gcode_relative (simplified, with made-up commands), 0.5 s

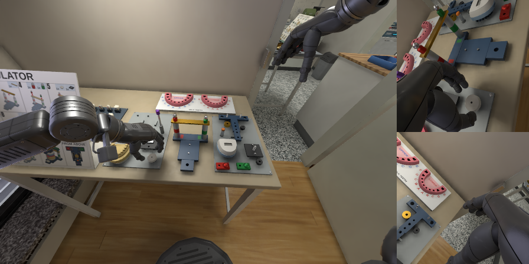R 507 -357 1107, 0 0 -100, 100 0 0, 96, tips 15 -12 123, 21 106 124, 4 106 125, -13 107 122, -28 104 102. L 451 75 873, 0 0 -100, -50 87 0, 42, tips 15 -18 124, 23 -75 125, 6 -75 125, -10 -40 66, -21 -39 60. Base. Camera 172 -19 1248, 67 -16 -72, -20 -98 4

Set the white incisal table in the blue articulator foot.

T2 G91 G1 X0.1 Y0.3 Z-20.8 A0.0 B0.0 C0.0 S42.0
